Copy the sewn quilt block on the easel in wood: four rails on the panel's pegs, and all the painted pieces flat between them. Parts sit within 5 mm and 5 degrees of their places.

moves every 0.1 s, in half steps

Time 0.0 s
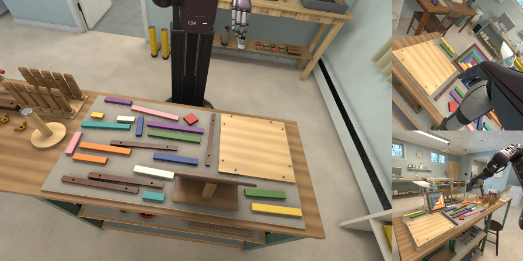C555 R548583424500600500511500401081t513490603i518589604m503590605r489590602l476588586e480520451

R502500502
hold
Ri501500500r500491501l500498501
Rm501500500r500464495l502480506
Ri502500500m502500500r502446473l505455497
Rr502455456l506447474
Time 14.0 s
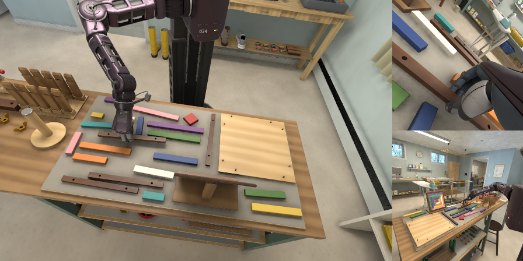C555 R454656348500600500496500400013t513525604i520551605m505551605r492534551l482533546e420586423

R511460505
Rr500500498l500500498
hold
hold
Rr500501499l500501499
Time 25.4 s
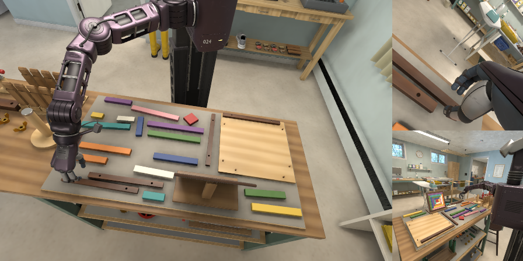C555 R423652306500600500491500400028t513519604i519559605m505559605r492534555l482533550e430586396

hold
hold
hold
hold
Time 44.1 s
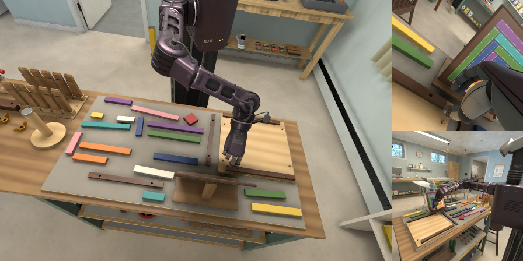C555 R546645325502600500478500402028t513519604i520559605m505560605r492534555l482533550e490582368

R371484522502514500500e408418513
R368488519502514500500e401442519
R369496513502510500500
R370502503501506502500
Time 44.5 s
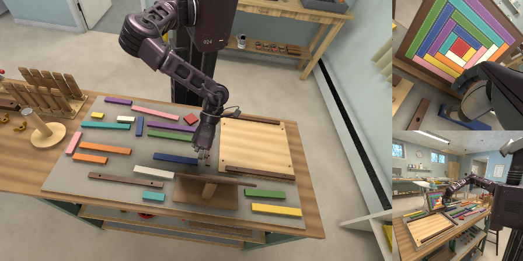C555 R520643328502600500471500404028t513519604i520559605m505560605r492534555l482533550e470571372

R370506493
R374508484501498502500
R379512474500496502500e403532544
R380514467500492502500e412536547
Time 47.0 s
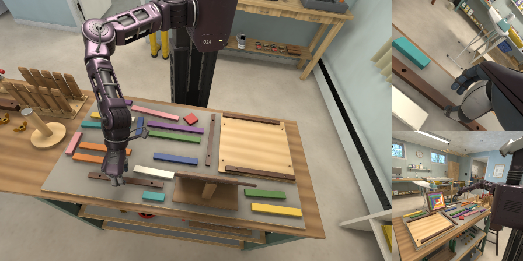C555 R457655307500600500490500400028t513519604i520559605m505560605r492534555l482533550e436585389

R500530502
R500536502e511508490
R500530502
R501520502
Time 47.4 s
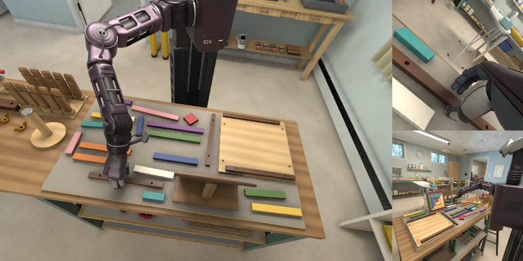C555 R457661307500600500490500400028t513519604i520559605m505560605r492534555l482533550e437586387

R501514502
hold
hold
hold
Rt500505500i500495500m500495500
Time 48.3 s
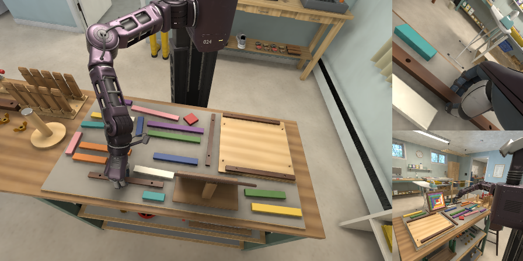C555 R457663307500600500490500400017t513524605i520553606m505553606r492534555l482533550e438587387

Rt500504500i500495500m500495500
Rt500504499i500498499m500498499
R501500502t501512496i499496498m500496497r500500499l500501499
Rt502518493i499493497m499493496r500500497l501500498
Rt502518493
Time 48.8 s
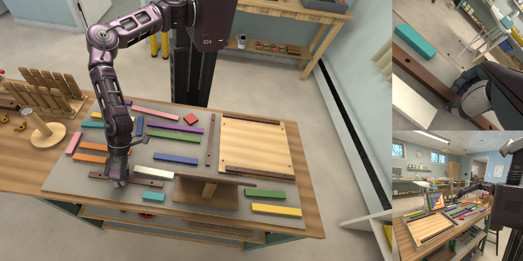C555 R457663307500600500490500400014t513526604i520552605m505552605r492534554l482533549e438587387

R501490502i499491497m499491497l501500498
R501476502r500500498l500500498
R505460503r500500498
R511446507i498491497r500500498l500500498
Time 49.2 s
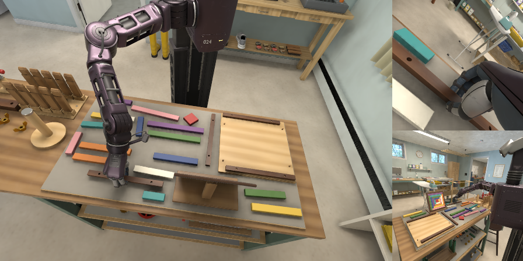C555 R457659307500600500490500400013t513526604i520552605m505552605r492534551l482533547e437586388

R511450507
Rt501517495r500500498l500501498
R503490503
hold
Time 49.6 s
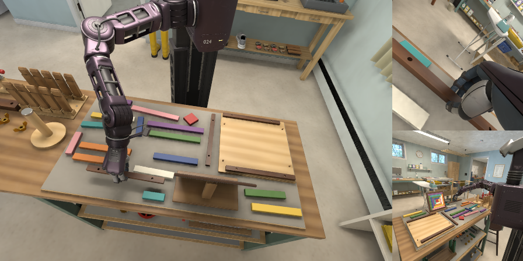C555 R458653308500600500490500400013t513526604i520552605m505552605r492534549l482534544e435584389

Rt501517494m500492496r500501498l500501499
R503496505498498500500
R517490525500486500500
R535480550500472500500
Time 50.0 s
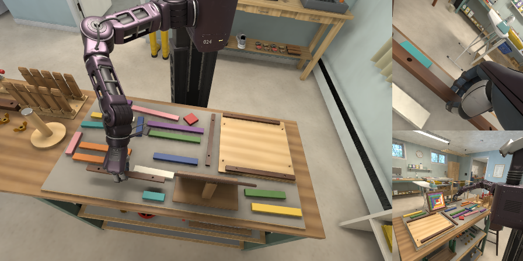C555 R459652309500600500493500400013t513526604i520552605m505552605r492535548l482535544e434584390

R557472571500456500500
R576470584500446500500r499501499l500501499
R592470586500440500500e476492531
R604474581502440500500e490486514
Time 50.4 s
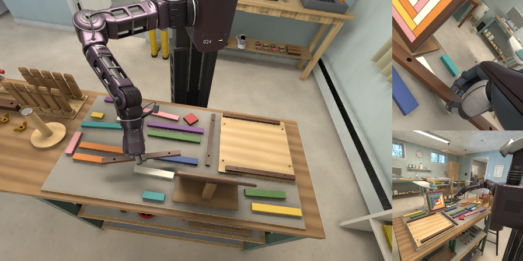C555 R473647324500600499527500404013t513526604i520552605m505552605r491535547l482535543e427583398

R614478571502440500500
R621484562502442500500
R624490557500442500500
R627498554500440500500
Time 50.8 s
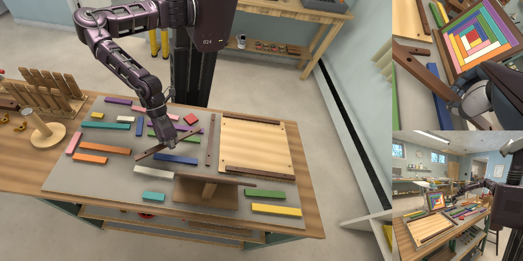C555 R495644337499600499562500421013t513526604i520552605m505552605r491536547l481536543e430580394

R628506550500440500500
R627512545500440500500e568486440
R625518543500440500500e579488439
R622522538500440500500e591496440
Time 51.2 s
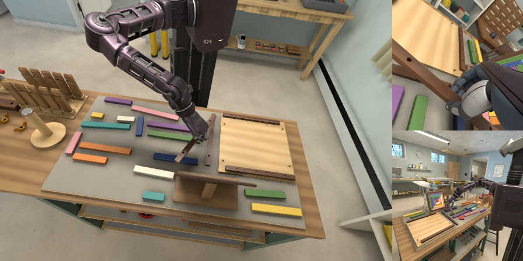C555 R520646346499600499588501453013t513526604i520552605m505552605r491536547l481536543e443578383

R618526533500444500500
R608526529500448498500
R585520523500460498500
R562516517499470498500
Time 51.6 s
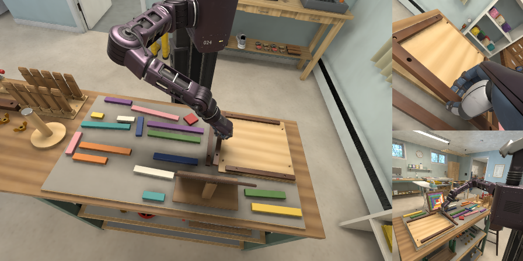C555 R541651351499600499599501486013t513526604i520552605m505552605r491536547l481536543e460581373

R533508508498484500500
hold
hold
hold
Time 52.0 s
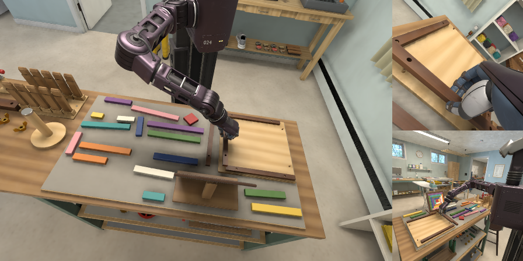C555 R545652352500600498600500494013t513526604i520552605m505552605r491536547l481536543e464583372

Rt500517494r500501500
hold
R498498501
hold
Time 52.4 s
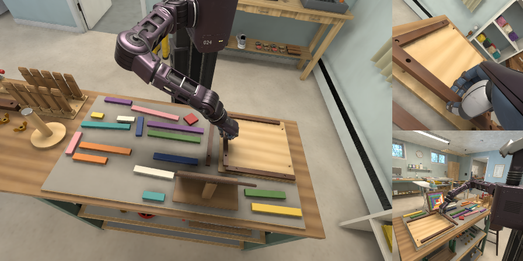C555 R545652352500600498600500493013t512527604i520552605m505552605r491536547l481536543e464583372

hold
hold
R501500502
R501504502500502500500
R501508502
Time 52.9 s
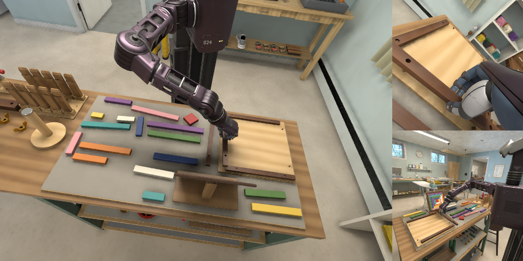C555 R545652352500600498600500493013t512527604i520552605m505552605r491536547l481536543e464583372

R501510502500502500500
R504512501500502500500
R504512501502504500500
R501512502
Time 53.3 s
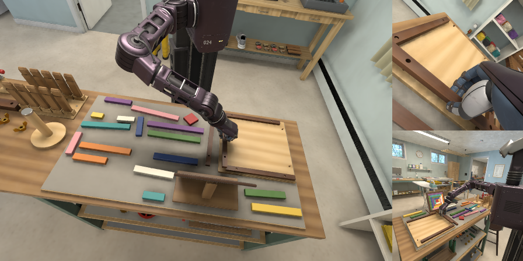C555 R545655352500600499600500491013t512527604i520552605m505552605r491536547l481536543e464584372

R501510502500504500500e500500500
R501510502e500498500
R501508502e500500500
R501508502e504502499
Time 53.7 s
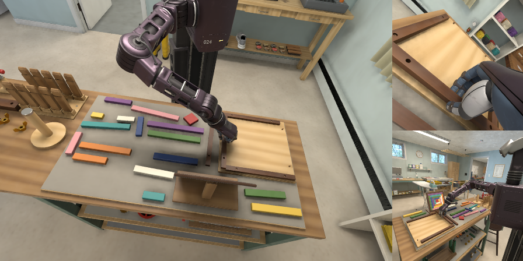C555 R545657352500600499599500489013t512527604i520552605m505552605r491536547l481536543e465584372

R503504503
R505500503
R503502505
R501504504
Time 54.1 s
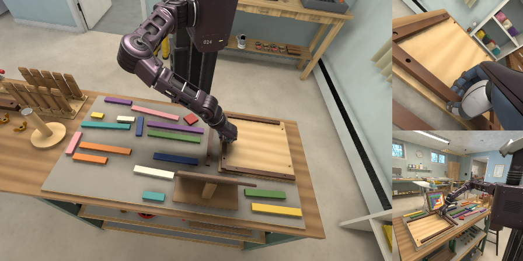C555 R545658352500600499599500490013t512527604i520552605m505552605r491536547l481536543e466585372

R501506502
R501506502
R501506502
R501504502
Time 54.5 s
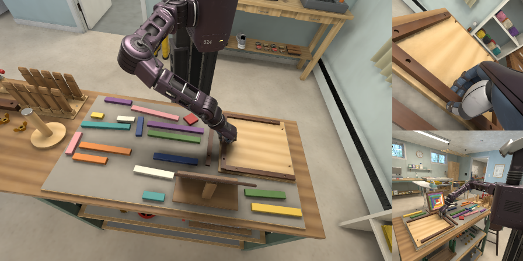C555 R545659352500600499599500489013t512527604i520552605m505552605r491536547l481536543e466585371

R501504502
hold
R500502502
hold
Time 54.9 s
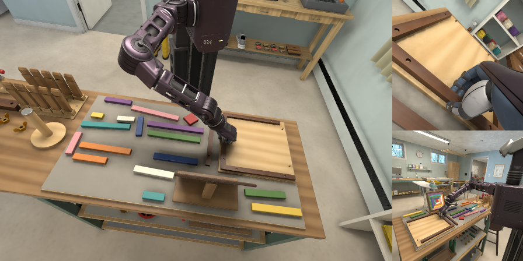C555 R545660352500600499599500490013t512527604i520552605m505552605r491536547l481536543e466586371

hold
Rt501509497i499495498m500495498
Rt500501500i500499500m500499500
Rt500498500i500502500m500502500
Rt500496500i500504500m500504500
Rt500494500i500507500m500507500r500500501l500500501
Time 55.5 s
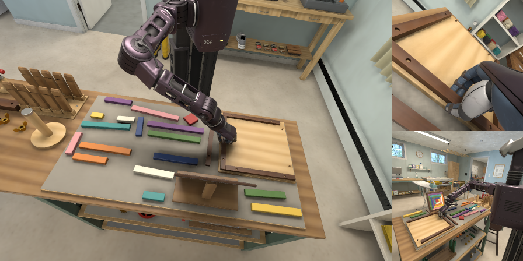C555 R545660352500600499599500489019t512523604i520555605m505555605r491536547l481536543e466586371

Rr500499504l500499503
Rr500497504l501498504
Rm500501500r500499504l501498505
R503492503
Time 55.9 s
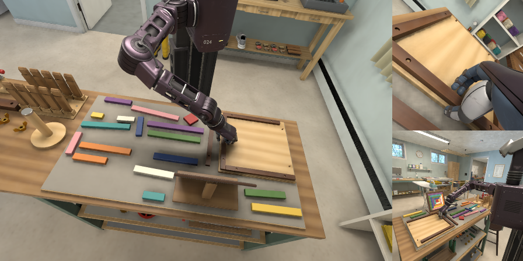C555 R545660352500600499599500489028t512519604i520560605m505560605r491534551l482533547e466586371

R501480502r500500502l500500502
R502466500r500500502l500500501
R501458502l500500501
R485466509r500500502
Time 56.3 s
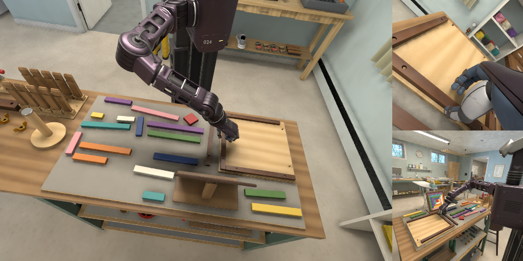C555 R545654352500600499599500489028t512519604i520560605m505559605r491535553l482533549e465583372

R450488521502502499500
R429506528502504499500l500500501e429496528
R436512528
R461508517r500499501
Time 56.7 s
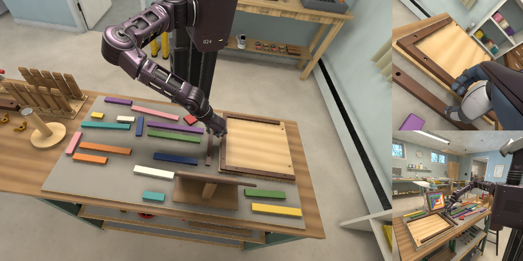C555 R533654357501600500599499487028t512519604i520560605m505559605r491534555l482533550e454582376

R485504509l501499500
hold
hold
hold
R500516500
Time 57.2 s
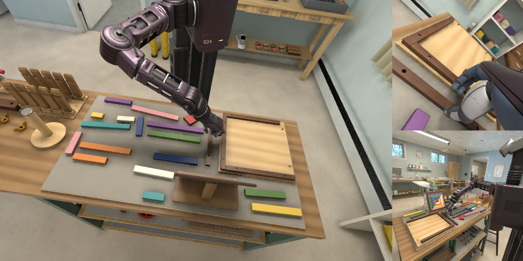C555 R532655357500600500599500488028t512519604i520560605m505559605r491533555l482532550e452582377

R498532500500500502500
R498538500
R500532500
R501522502
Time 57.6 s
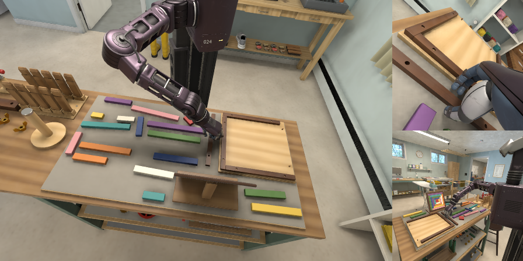C555 R532661357500600500599500488028t512519604i520560605m505559605r491533555l482532550e453586376

R501514502
hold
hold
hold
Rt501505500i500495500m500495500
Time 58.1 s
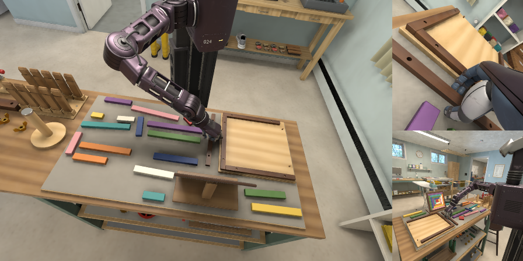C555 R532663357500600500599500488028t512519604i520560605m505559605r491533555l482532550e454587376

hold
Rt500505500i500495500m500495500
Rt500504500i500495500m500495500
Rt500504500i500495500m500495500
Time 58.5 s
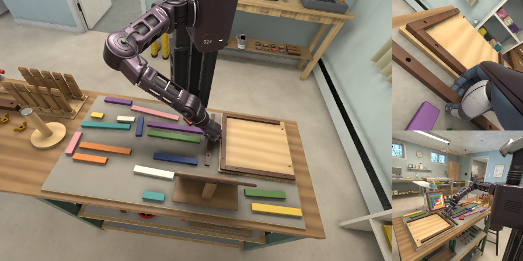C555 R532663357500600500599500488018t513524605i520554605m505554606r491533555l482532550e454587376

Rt500504500i500495500m500494500
Rt500503499i500499499m500498499
Rt501511497i499496499m500496498r500501498l500501499
Rt502518494i499494497m500494496r500500497l500500498
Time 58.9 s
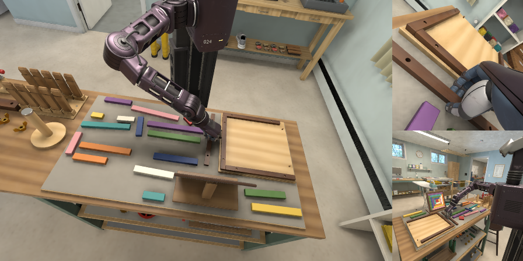C555 R532663357500600500599500488014t513525605i520552605m505552606r492534555l482533549e454587376

Rt502519493i499492497m500492496
R501492502i499490497m500491496r500500498l501500498
R501478502r500500498l501501498
R506460501t501517494m499490496r500500498
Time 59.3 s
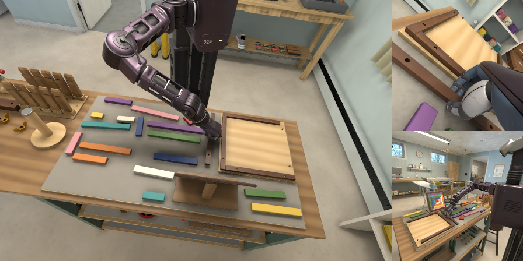C555 R532660357500600500599500488013t513526604i520552605m506552605r492534552l483533547e453586376

R510446500r500500498l500500498e495470503
R512450501e498470501
R508470502t502518494r500500498l500500498
hold
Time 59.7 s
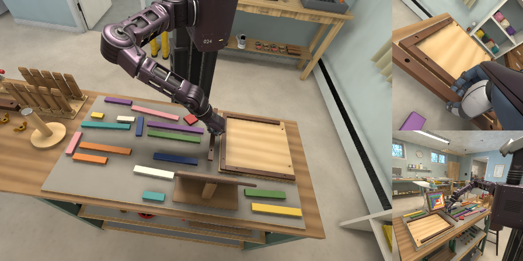C555 R533653357500600500599500488013t513526604i520552605m505552605r492533550l482533545e453581377

hold
Rr500501498l500501499
R506498501
R533492500
R565484497
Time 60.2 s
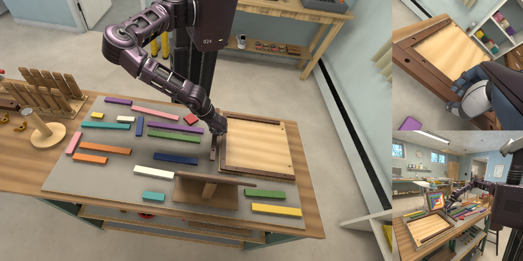C555 R537652356500600500599500488013t513526604i520551605m505551605r492534548l482534544e455581376

R600480496
R624482491500500498500e607494466
R636488492e620496472
R638492491500498498500e628506480
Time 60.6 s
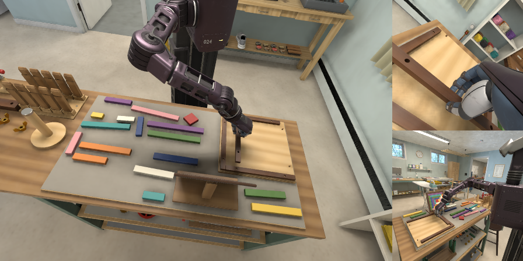C555 R561649354500600501599500488013t513526604i520551605m505551605r492534548l482534544e475580370

R638494491500498498500e628516490
R638494491e628524500
R640498491500500498500e631532511
R636500490e634542524
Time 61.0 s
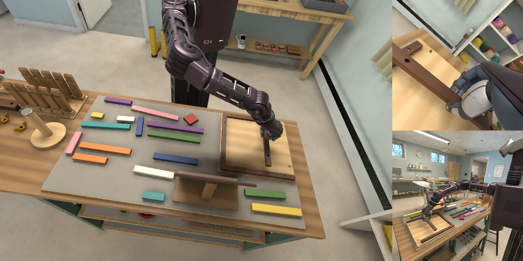C555 R588649352501600502599500489013t513526604i520551605m505551605r492534548l482534544e500584369

R630506491499498498500e635548537
R617510492e627550552
R588512495e605548552
R556512497e575540545
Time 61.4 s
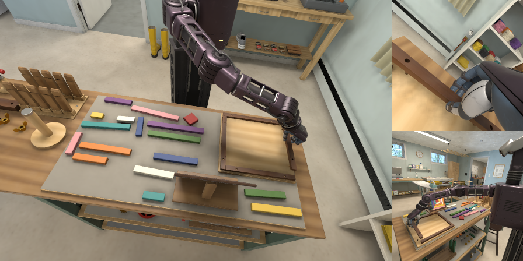C555 R609651351501600502600499490013t513526604i520551605m505551605r492534548l482534544e525594378

R525508498e539522526
hold
hold
hold
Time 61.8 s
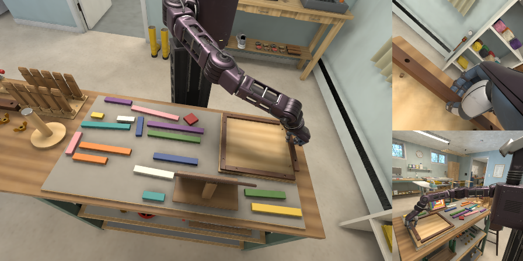C555 R611651350502600502599499490013t513526604i520551605m505551605r492534548l482534544e530597382

hold
R500502502
R500506502
R500510502500500502500
R500512502
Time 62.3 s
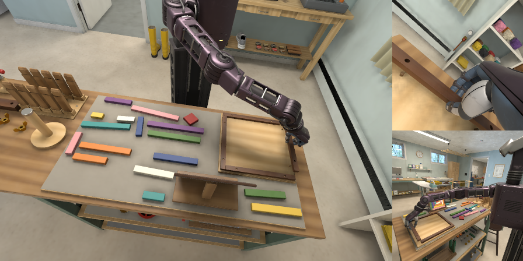C555 R611653350501600501599499490013t513526604i520551605m505551605r492534548l482534544e530597382

R500512500
R500512500
R502510500502500500500
R501512502
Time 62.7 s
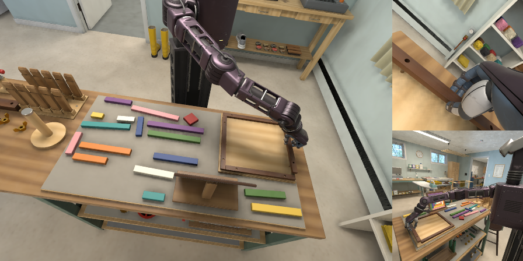C555 R611655350501600502599500490013t513526604i520551605m505551605r492534548l482534544e532599383

R500510502
R500508502
R500506502
R500504502
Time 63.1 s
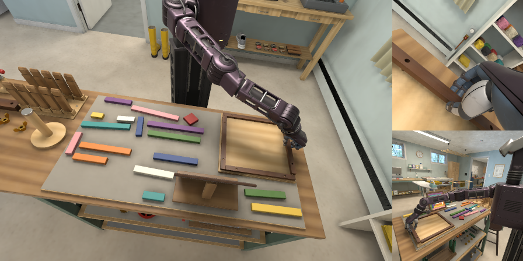C555 R611657350501600502599500490013t513526604i520551605m505551605r492534548l482534544e533600385

R498502500
R498502500
R498504501
R500506502
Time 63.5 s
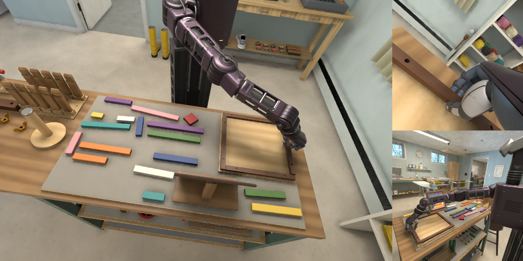C555 R610658349501600502599500490013t513526604i520551605m505551605r492534548l482534544e533601385

R500506502500500502500
R500506502
R500506502
R500506502
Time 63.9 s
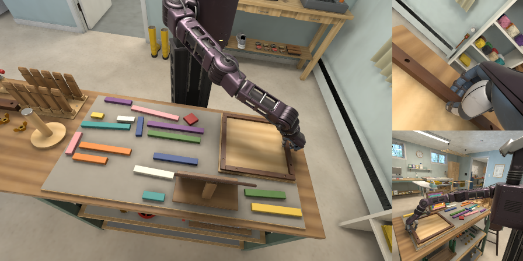C555 R610659349500600502599501490013t513526604i520551605m505551605r492534548l482534544e534602386

R500504502
hold
hold
Rt502512497i499494498m500494498r500501500
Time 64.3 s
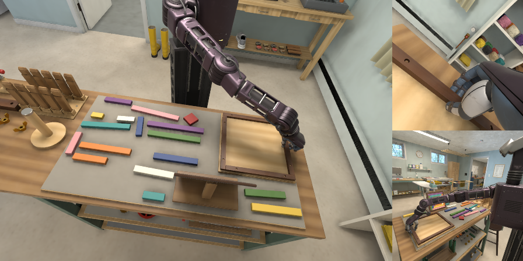C555 R610660349500600502599500490013t513526604i520551605m505551605r492534548l482534544e534602386

Rt500503500i500499500m500499500r500501500
Rt500499500i500502500m500502500r500499500
Rt500497500i500504500m500504500r500499500
Rt500494500i500507500m500507500r500499501l500500501
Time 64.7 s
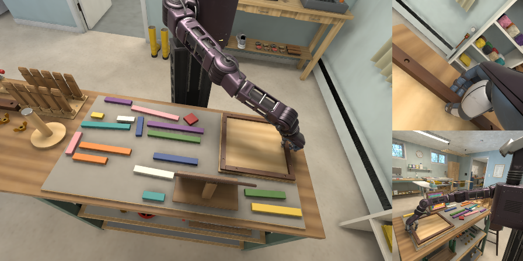C555 R610660349500600502599501490018t513523605i520554605m506554605r492534548l482534544e534602386

Rt500493500i500507500m500508500r500499502l500498502
Rt500496500i500504500m500508500r500500504l500499504
Rm500504500
Rm500499500r500500503
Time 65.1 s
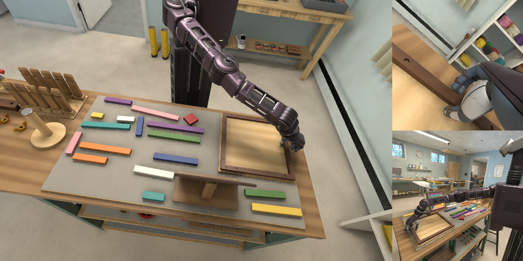C555 R610660349500600502599501490029t513519605i520559606m506562605r492534552l482533547e534602386

Rl500500501
R500494502r500500502l500500501
R500482502r500500502l500500501
R500470502t500501500r500500503l501500502
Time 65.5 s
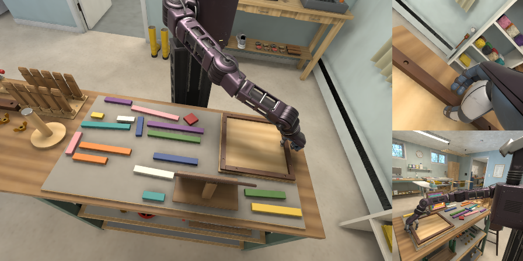C555 R610658349500600502599500490028t513518605i520559606m506559605r492533554l482533548e534601386

R500460502
R494460501t500499500i500502500m500502500
R479468501500506500500
R455478499498516500500
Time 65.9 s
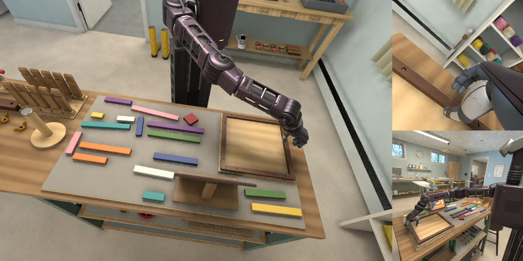C555 R608651349500600502599501487030t513518605i520561606m506561605r492533556l482533550e529597381

R426480498498526500500
R403482499500532500500
R391486500500538500500
R384490503500540500500
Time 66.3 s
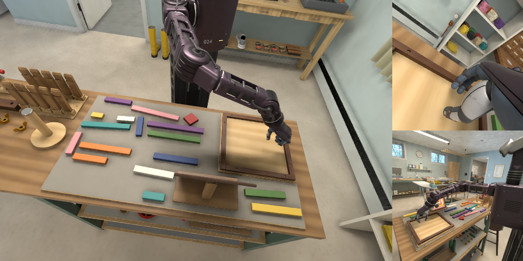C555 R589649348500600500594500465031t513518605i520561606m506561605r492533556l482533550e507588371

R380494502500542500500
R376498501502544500500
R372500500501546502500
R373498498500546502500
